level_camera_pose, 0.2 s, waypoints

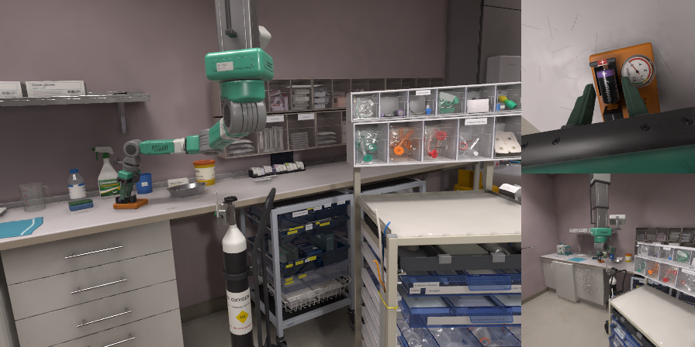R -630 320 1432, -33 94 6, 17 0 99, 38. Base. Camera 1280, -1 18 98, 100 6 0
R343580608467594506517500599038 B500500500

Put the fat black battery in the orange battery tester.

R344573607468594506517500599042
